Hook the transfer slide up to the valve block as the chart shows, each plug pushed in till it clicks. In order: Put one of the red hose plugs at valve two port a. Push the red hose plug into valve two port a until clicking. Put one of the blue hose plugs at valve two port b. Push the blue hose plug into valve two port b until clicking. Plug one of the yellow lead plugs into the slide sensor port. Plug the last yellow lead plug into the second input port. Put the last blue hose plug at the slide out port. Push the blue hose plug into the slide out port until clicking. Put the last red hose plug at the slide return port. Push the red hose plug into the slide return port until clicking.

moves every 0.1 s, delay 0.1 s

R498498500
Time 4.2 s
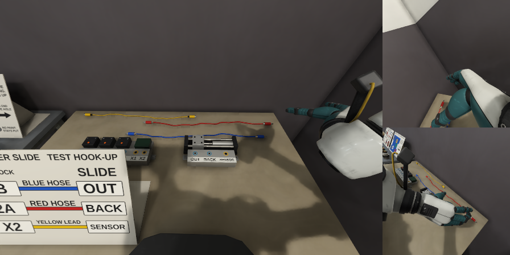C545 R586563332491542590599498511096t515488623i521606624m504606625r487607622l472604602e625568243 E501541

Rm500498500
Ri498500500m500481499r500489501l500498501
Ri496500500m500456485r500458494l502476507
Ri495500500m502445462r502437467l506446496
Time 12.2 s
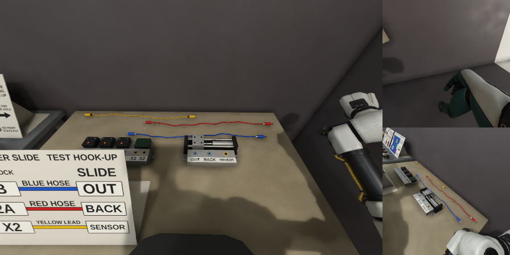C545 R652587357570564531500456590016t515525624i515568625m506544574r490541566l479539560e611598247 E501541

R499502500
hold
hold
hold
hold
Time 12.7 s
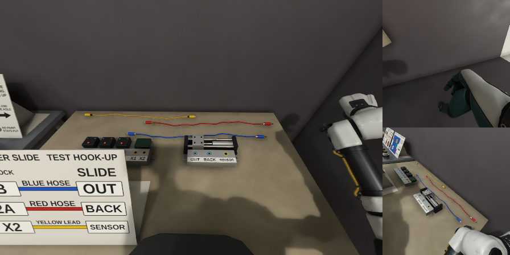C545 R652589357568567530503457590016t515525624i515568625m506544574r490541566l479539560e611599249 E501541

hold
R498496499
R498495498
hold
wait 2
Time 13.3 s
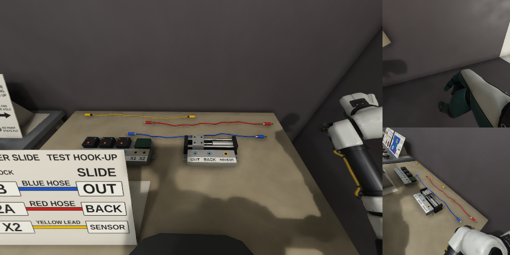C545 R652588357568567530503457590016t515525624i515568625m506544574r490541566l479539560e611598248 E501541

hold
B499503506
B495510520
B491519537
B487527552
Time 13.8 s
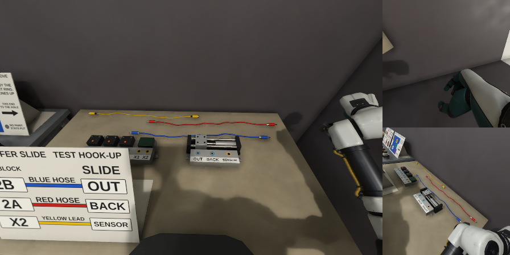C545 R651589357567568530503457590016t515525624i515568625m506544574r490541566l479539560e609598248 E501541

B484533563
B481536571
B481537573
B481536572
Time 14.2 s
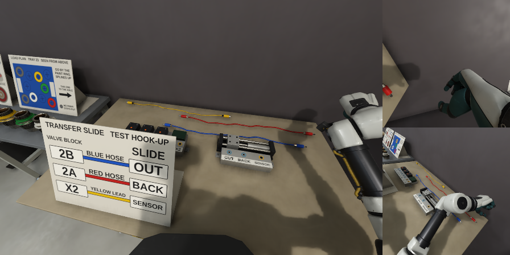C545 R652588357568567530503457590016t515525624i515568625m506544574r490541566l479539560e612598248 E501541

B483533565
B486527554
B490520539
B495511522
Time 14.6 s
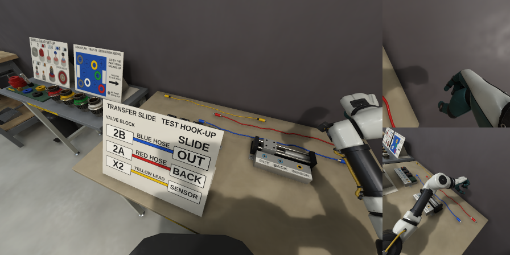C545 R653588357568567530503457590016t515525624i515568625m506544574r490541566l479539560e612598248 E501541

B498506511
B500509516
B500519531
B499529547
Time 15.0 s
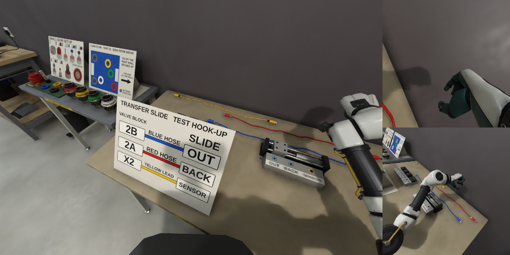C545 R651589357567568530503457590016t515525624i515568625m506544574r490541566l479539560e609598249 E501541

B498538561
B497542569
B497544573
B497542570
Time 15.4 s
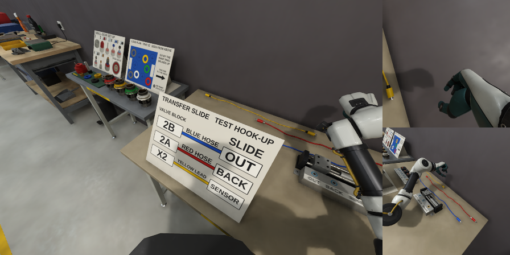C545 R652588357568567530503457590016t515525624i515568625m506544574r490541566l479539560e611598248 E501541

B497538564
B497531551
B498522537
B500511519
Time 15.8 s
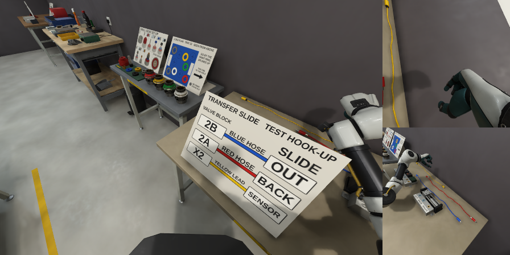C545 R653588356568567530503457590016t515525624i515568625m506544574r490541566l479539560e613598248 E501541

hold
hold
hold
hold
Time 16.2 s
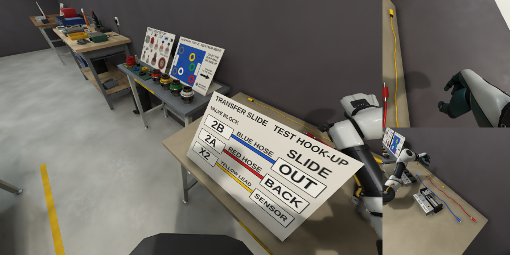C545 R653589357568567530503457590016t515525624i515568625m506544574r490541566l479539560e611598248 E501541

hold
hold
hold
hold
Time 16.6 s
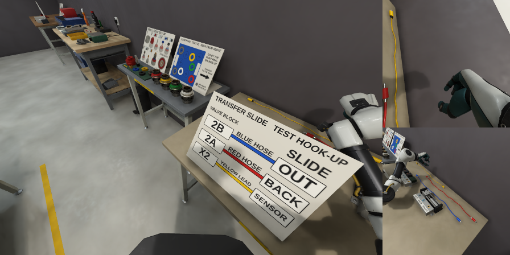C545 R652588357568567530503457590016t515525624i515568625m506544574r490541566l479539560e611598248 E501541

R499498499 E496499
E478495
E447488
E411481
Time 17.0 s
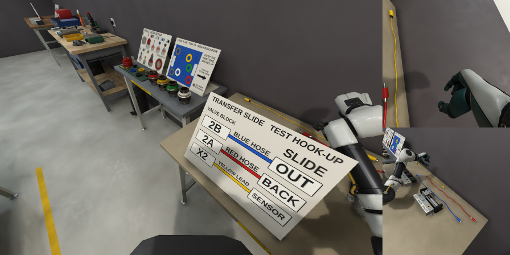C544 R643588367566567534497457590016t515525624i515568625m506544574r490541566l479539560e609599256 E497540

E381474
E365471
E365470
E381474
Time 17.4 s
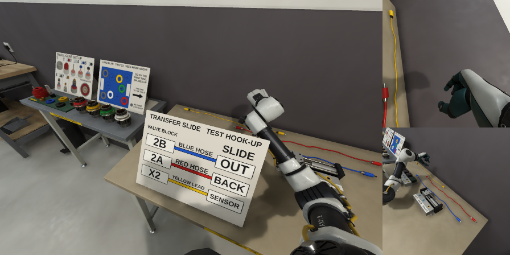C537 R557591417540567562453457577016t515525624i515568625m506544574r490541566l479539560e582601304 E468534

E412481
hold
hold
hold
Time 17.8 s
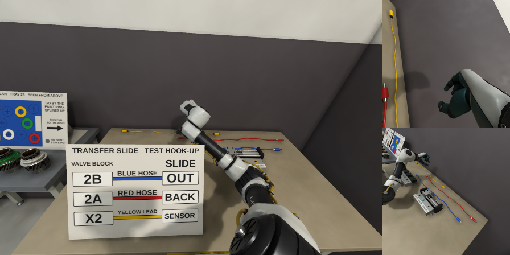C533 R500592425521567571433457560016t515525624i515568625m506544574r490541566l479539560e557603324 E451530

hold
hold
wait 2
R501505501497501504500
R502513503493502508500
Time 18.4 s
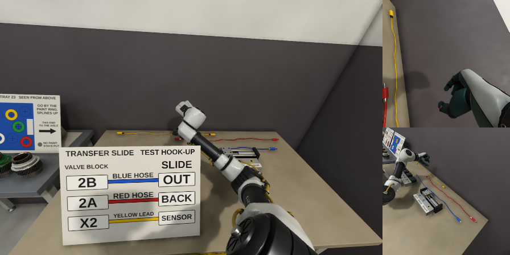C533 R497593425520567571432457560016t515525624i515568625m506544574r490541566l479539560e555603325 E450530

R503521505489503512500
R502522505487504514500
R502522505486504515500
R502520504487504515500
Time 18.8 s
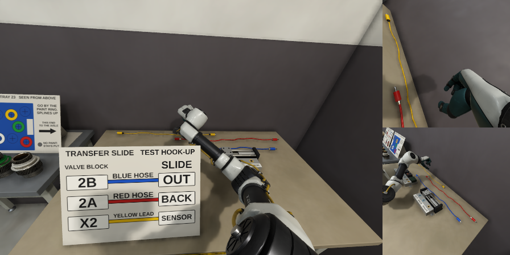C533 R498603427509581557444456570016t515525624i515568625m506544574r490541566l479539560e555603325 E450530

R503519504487503515500
R503517503487503515500
R503514503486503516500
R503512502486503516500
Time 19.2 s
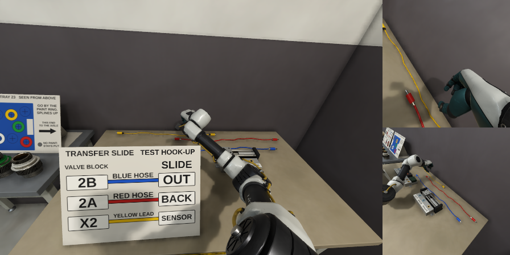C533 R498611429493591541456460580016t515525624i515568625m506544574r490541566l479539560e557601326 E450530

R504510501486503515500
R504509500486504515500
R504507500487504515500
R504506500487504515500
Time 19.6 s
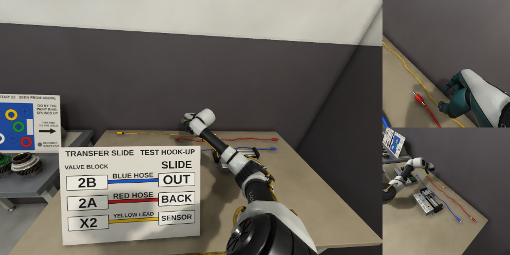C533 R499616429475594525468468589016t515525624i515568625m506544574r490541566l479539560e559597327 E450530

R504505500487504515500
R504504500487504516500
R504503499487504516500
R504503499487505516500
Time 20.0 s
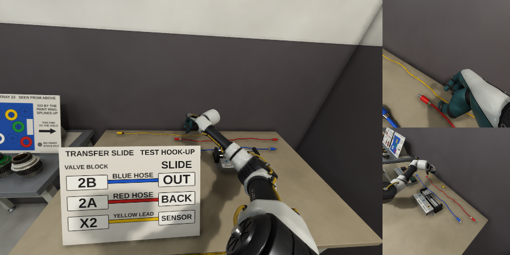C533 R500619429456589510479479596016t515525624i515568625m506544574r490541566l479539560e561594328 E450530

R504502499488505515500
R504503499488506516500
R502505499489505515500
R501509500489505514500
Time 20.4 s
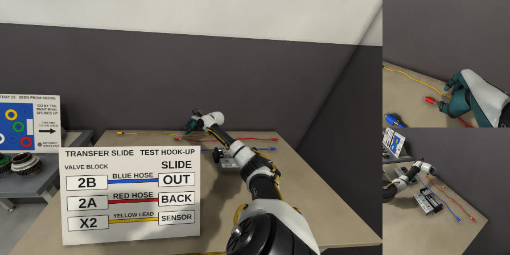C533 R500620429438579500489492599016t515525624i515568625m506544574r490541566l479539560e562592328 E450530

R497515499492504511500
R495519498494503507500
R495514497497501504500
hold
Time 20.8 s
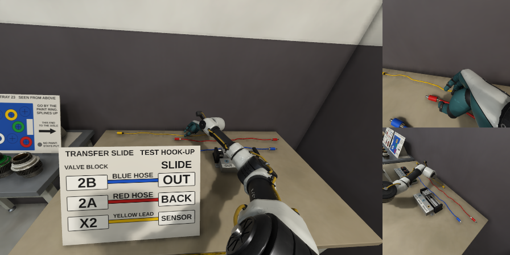C533 R498627429430571496494500600016t515525624i515568625m506544574r490541566l479539560e559595328 E450530

hold
hold
hold
R493503498500501498500
R486509498
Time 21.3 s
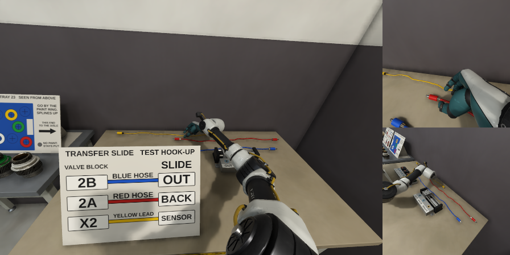C533 R498627429430571496494500600016t515525624i515568625m506544574r490541566l479539560e558596328 E450530

R481513497500501497500
R483513498
R485511497501501498500
R489510497
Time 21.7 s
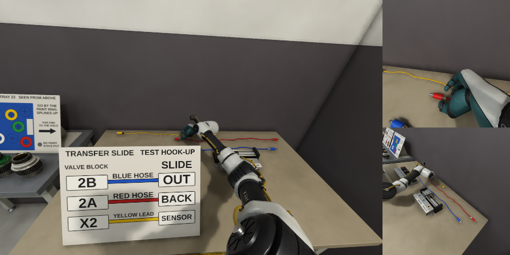C533 R491633429432573497495500600016t515525624i515568625m506544574r490541566l479539560e551601328 E450530

R493508497
R496505498
R498502498
hold
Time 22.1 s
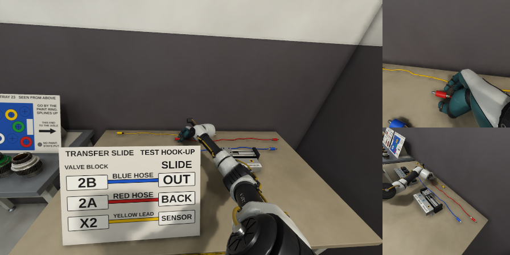C533 R489636428432573497495500600016t515525624i515568625m506544574r490541566l479539560e548603327 E450530

hold
Rt500504500i500497500
hold
Rt500504500i500496500
Rt500504500i500496500
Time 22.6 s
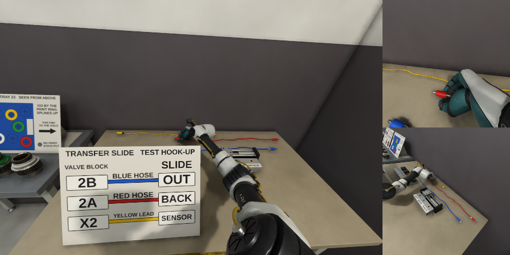C533 R489637428432573497495500600011t515528624i516565625m506544574r490541566l479539560e548603327 E450530

Rt500504500i500496500
Ri500496500
Rt499504500i500496500
Rt499504500i500496500
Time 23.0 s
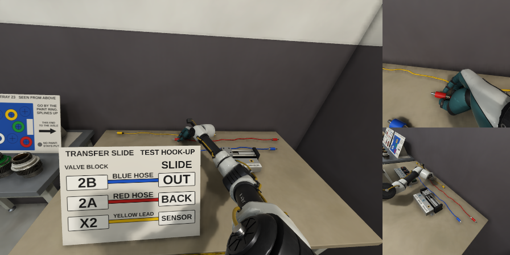C533 R489637428432573497495500600005t516532624i516561625m506544574r490541566l479539560e548603327 E450530

Rt499500500i500499500
Rt500507497i501492497m500500499r500500499l500500499
Rt502516494i503484493m500500497r500500497l501500497
Rt502519493i503482493
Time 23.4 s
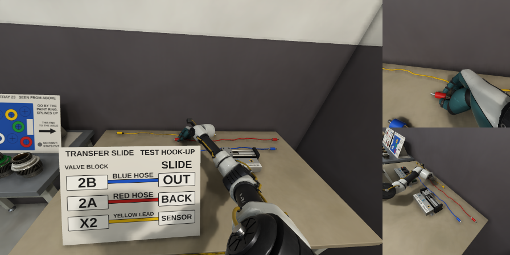C533 R489637428432573497495500600003t515534624i516559625m506544573r490540565l479539559e548603327 E450530

R500496499t501511497i502490497m500500497r500500497l501501497
R500491498t501509498i501493498m500500497r500500497l501500497
R500485498m500500497l500500498
R500479498i501492497m500500497r500500497l500500498
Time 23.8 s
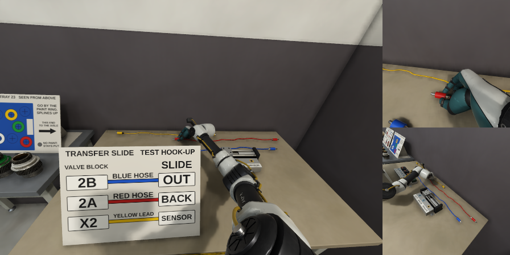C533 R489634428432573497496500600003t515534624i516559625m506544569r490540561l479539555e549603327 E450530

R500477498m500500497l500500498
R500482498m500500497r500500497l500501498
hold
R500497498m500500497r499501498l500501498
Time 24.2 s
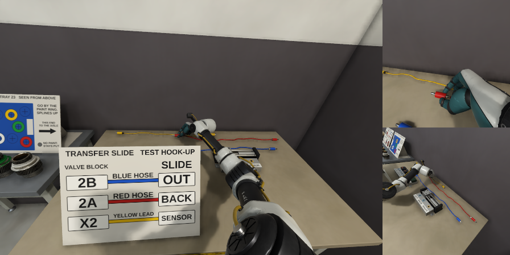C533 R489629428432574497496500600003t515534624i516560625m506544566r491540558l479540553e550601328 E450530

hold
hold
R497486497502497499500t502513496i502488496m500501499r500502499l500501499
R494475494504493498500t502513495i502487495m500501499
R491472492508488496500t502515495i502485495
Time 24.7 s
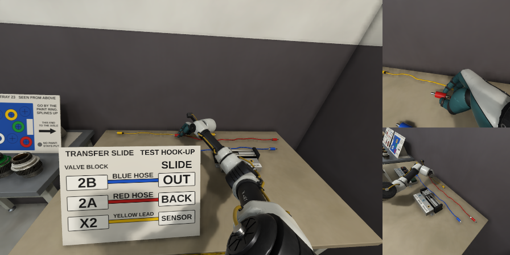C533 R488626428433574497493498600003t515534624i516559625m507545563r490542556l478541551e551599329 E450530

R491480490510485495500t501513495i502487495
R489488489511484495500
R489492488512483496500
R489494489512483496500
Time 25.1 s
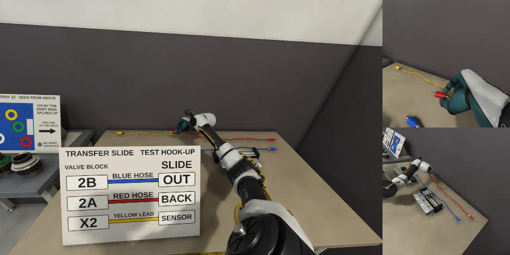C533 R485620425439579494473487595003t516534624i516559625m507545563r490543556l478542551e551598330 E450530

R491495490513484496500
R492496490513485497500
R492498490514485497500
R493499491514485498500
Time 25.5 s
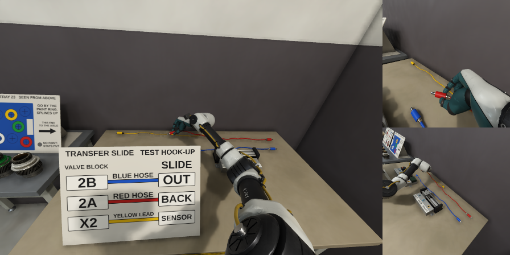C533 R481619421444583495453473584003t516534624i516559625m507545563r490543556l478542551e552597330 E450530

R494500493515485498500
R497500494515485498500
R499500494516486497500
R500500493515486497500
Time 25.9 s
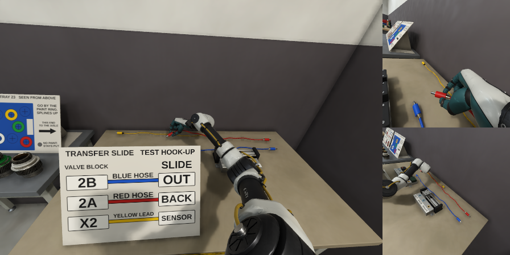C533 R479620420447585500438461568003t516534624i516559625m507545563r490543556l478542551e552597330 E450530

R499498491515485497500
R495494488514485498500
R491492485514484497500
R488490482513484497500
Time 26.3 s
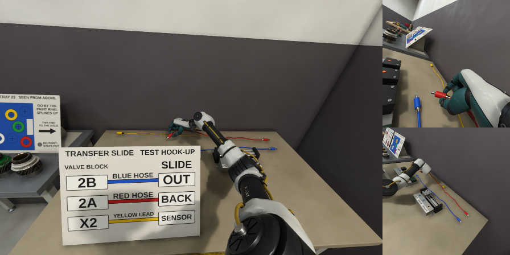C533 R478620416449586508424451542003t516534624i516559624m507545563r490543556l478542551e552595331 E450530

R486487482513484497500
R485486480514484497500
R484485479514484497500
R484485478513485498500
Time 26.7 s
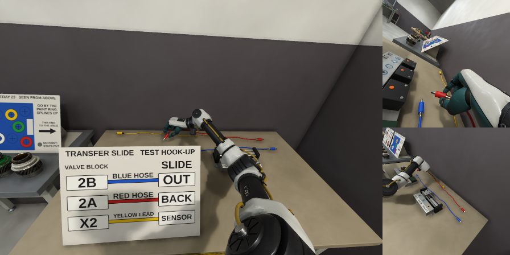C533 R473616410451586513415450515003t516534624i516559624m507545563r490543556l478542551e552595331 E450530

R484485478513484498500
R485486477514484498500
R485485477514485498500
R486486477514485499500
